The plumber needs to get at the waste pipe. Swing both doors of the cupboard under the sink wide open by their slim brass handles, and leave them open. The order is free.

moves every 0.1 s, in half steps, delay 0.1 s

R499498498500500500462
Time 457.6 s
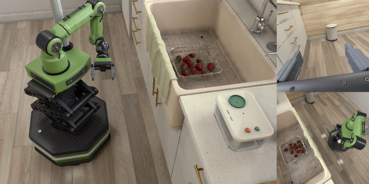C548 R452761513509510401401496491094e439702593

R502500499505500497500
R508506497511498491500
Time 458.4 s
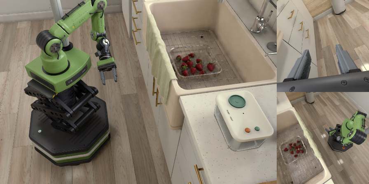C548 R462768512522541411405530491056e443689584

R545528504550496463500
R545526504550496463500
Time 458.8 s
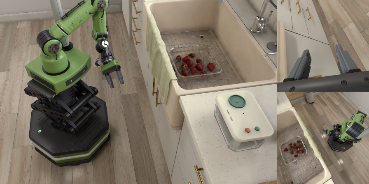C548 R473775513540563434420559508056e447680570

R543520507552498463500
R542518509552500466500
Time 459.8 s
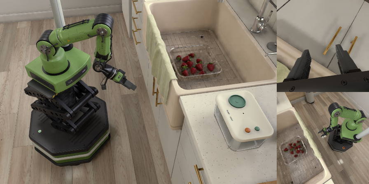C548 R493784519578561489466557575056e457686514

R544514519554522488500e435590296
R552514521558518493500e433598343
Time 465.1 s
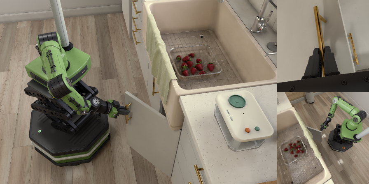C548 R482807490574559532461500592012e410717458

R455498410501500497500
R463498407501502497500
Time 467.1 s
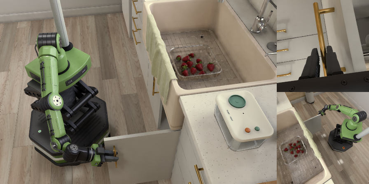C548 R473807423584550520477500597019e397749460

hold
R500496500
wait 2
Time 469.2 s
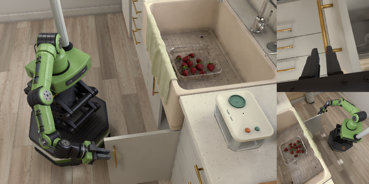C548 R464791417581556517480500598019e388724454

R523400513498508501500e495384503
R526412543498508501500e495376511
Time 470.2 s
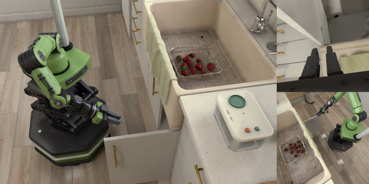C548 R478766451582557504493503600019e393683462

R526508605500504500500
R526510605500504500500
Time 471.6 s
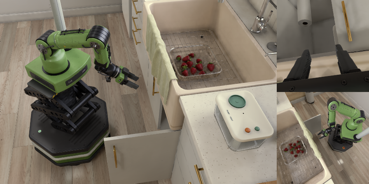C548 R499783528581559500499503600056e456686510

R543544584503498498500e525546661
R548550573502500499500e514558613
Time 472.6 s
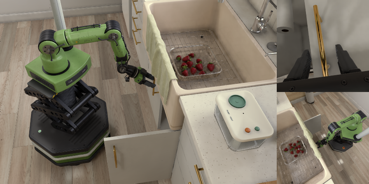C548 R524805550582557500500500600056e465708547

R504500499500500500500
hold
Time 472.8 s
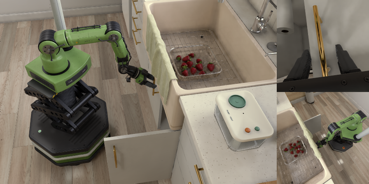C548 R526806550582557500500500600052e465710547

R497496499500500500464
R497496499
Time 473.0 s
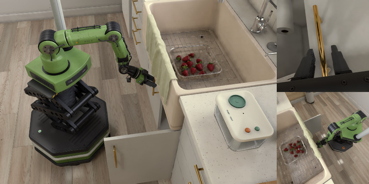C548 R526807550582557500500500600023e465710547

hold
hold
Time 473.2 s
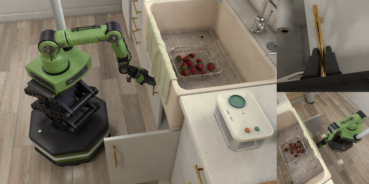C548 R526806549582557500500500600011e465709547

hold
R494498502500500500496
R487498502501502502500
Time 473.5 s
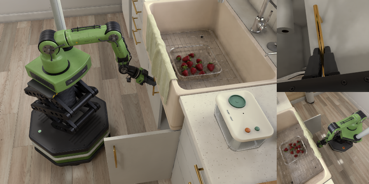C548 R526806549582557500500500600011e465709547

R474498500499506503500
R460498500501508504500
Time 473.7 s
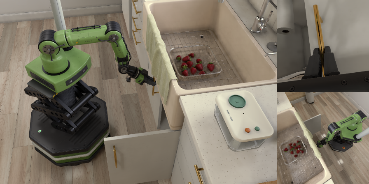C548 R525806549582557499501500600011e465709547

R443500501501510509500
R428500504500514512500
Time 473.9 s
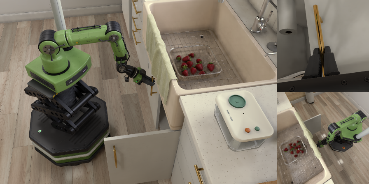C548 R521806549582558496505500600012e465709547

R408500510503518515500
R396502516503518515500
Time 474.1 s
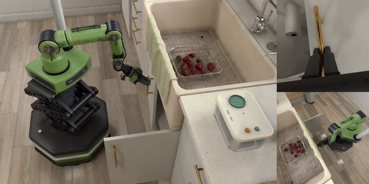C548 R512807549579561490512500599012e464710552

R392502526503518515500
R394502532503520515500e469506587
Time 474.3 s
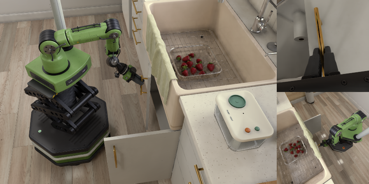C548 R503807551575564486518500598012e463710556

R398502538504522514500e455494602
R399502543504524514500e445486601
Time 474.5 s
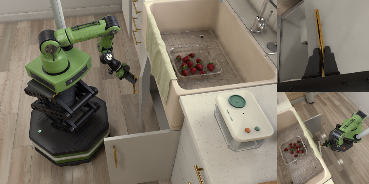C548 R492807553571568481525500597012e460711566

R403502549506526513500e437478594
R407502554507528514500
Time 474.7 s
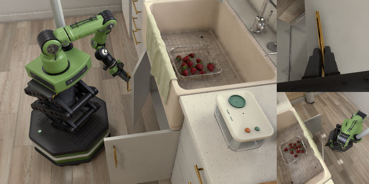C548 R481807558566571476534500594012e453710578

R413502560508528516500
R419502563510530515500
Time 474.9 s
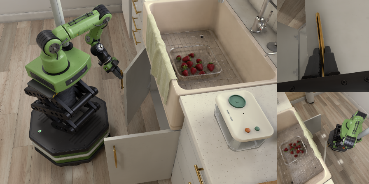C548 R469807565559575469546500589012e444707589

R424502567510530515500
R428502569512532514500
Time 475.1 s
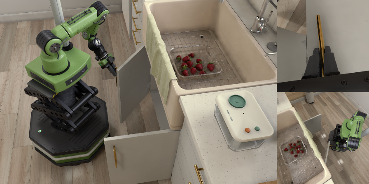C548 R463807570554577466554500584012e442706591

R435502572512532514500
R438502577513532513500
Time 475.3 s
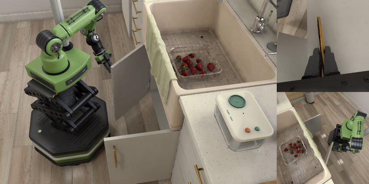C548 R454807579544581461566500575012e437703595

R444502578515532512500
R449502579515532512500
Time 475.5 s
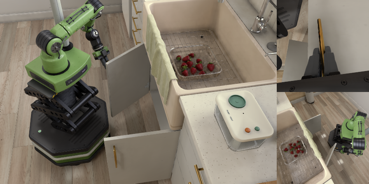C548 R448807588536584460574500567012e435703597

R454504583518532512500
R458504585519532511500
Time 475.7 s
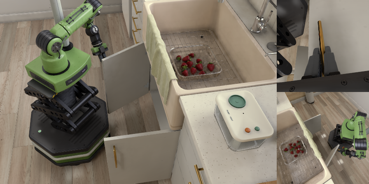C548 R443807596528587460582500558012e433703598

R465504585518532510500
R470504582518530510500
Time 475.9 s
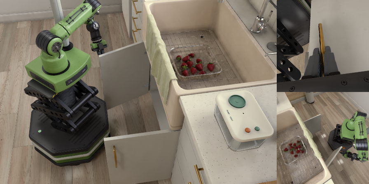C548 R440807603522590462586500550012e432703599

R477504575520526508500
R482504564519522507500
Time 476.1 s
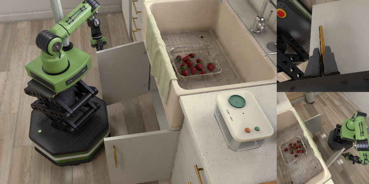C548 R436807614514593466592500538012e430705601

R486504552516518506500
R490506540512514504500
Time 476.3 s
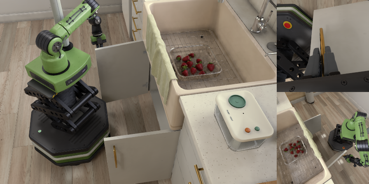C548 R435807620510595470595500531012e429706601

R492506524509508503500
R494506513508504502540
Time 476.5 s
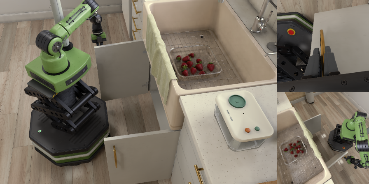C548 R434807623508596472596500527012e429706602

R494506509507502503540
R494506506506502501540
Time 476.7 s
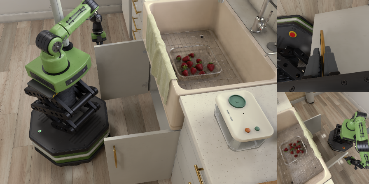C548 R434807625507596473597500526012e429707602

R497504502504502499540
R502498499503502501527
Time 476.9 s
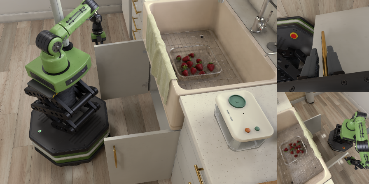C548 R433808626507596474597500525036e429707602

hold
hold
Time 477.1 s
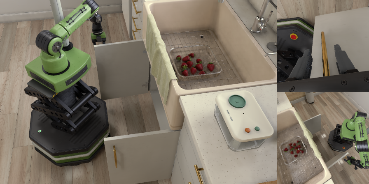C548 R434808626506597475597500525056e430707601

hold
hold
hold
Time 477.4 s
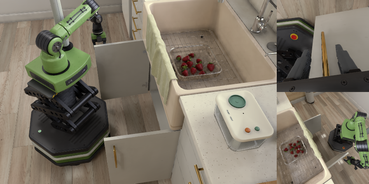C548 R434808626506597475597500525056e430707601

hold
R499498496
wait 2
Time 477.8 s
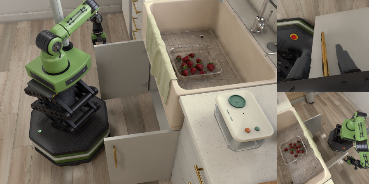C548 R434808625506597475597500525056e430707601

hold
R498490501
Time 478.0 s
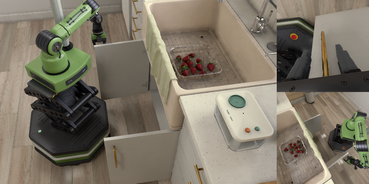C548 R434808625506597475597500525056e430707601

R498482504502498499500
R497466507
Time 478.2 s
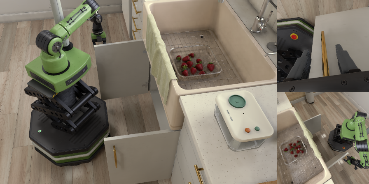C548 R434806626506597475597500525056e430705601

R497452509503498501500
R494434513
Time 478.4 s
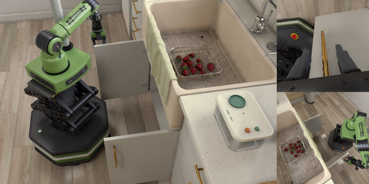C548 R433803627507597476597500526056e430704601

R494422513503500501538
R494414513504498499500
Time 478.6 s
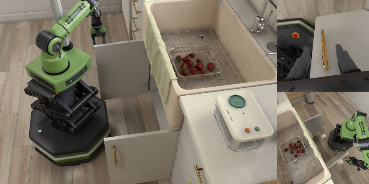C548 R433793629506597477597500526056e428696600

R497410509504498499500
R496416505503498498500
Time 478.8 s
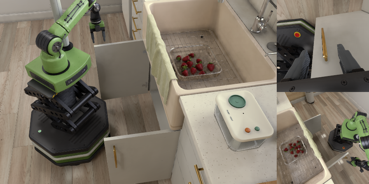C548 R433786630507598479596499527070e428693599

R497430502502498496500
R498450501
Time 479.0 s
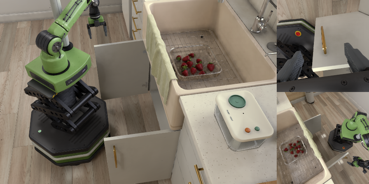C548 R432776630509598481596497528094e426684596

R497470499502498499500
R499486498
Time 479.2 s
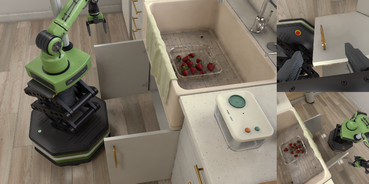C548 R432773631509598481596497528094e425682595

hold
R500498500
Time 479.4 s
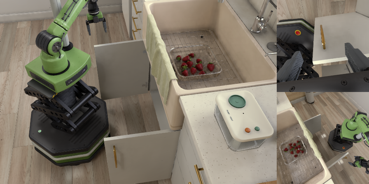C548 R432772630509598481596496528094e425681595

hold
R499498498
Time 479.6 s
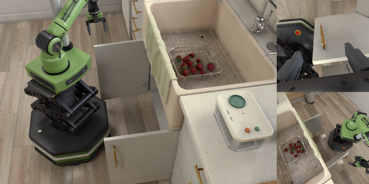C548 R432772631509598481596497528094e425681595

hold
hold
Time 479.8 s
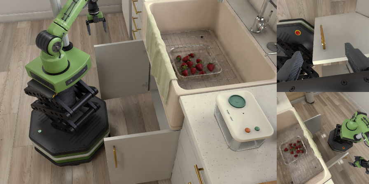C548 R432772631509598481596497528094e425681595

hold
hold
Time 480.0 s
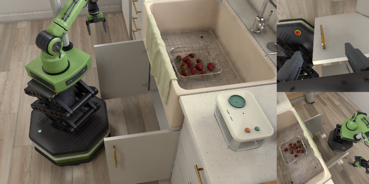C548 R432772631509598481596497528094e425681595

hold
hold
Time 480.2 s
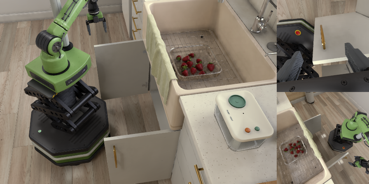C548 R432772631509598481596497528094e425681595

hold
hold
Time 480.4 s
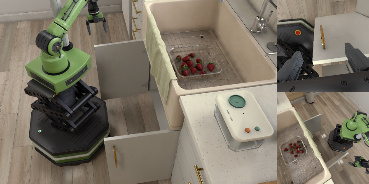C548 R432772631509598481596497528094e425681595

done
